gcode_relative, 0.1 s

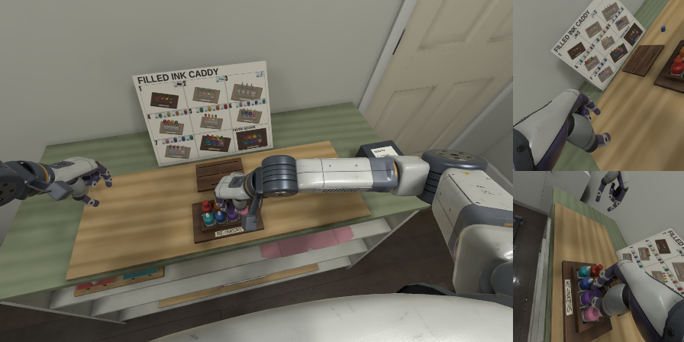R 424 -14 896, 4 5 -100, 58 81 6, 6, tips 15 35 124, 23 56 125, 5 56 124, -10 43 56, -22 42 51. L 501 293 964, 0 0 -100, -91 42 0, 25, tips 15 -19 125, 15 -74 125, 6 -43 74, -10 -40 66, -22 -39 59. Base. Camera 122 -16 1449, 59 -13 -80, -22 -98 0

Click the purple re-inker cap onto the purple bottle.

T1 G91 G1 X0.3 Y-0.1 Z-1.9 A0.0 B0.0 C0.0 S0.0
T2 G91 G1 X0.0 Y0.0 Z0.0 A0.0 B0.0 C0.0 S24.6
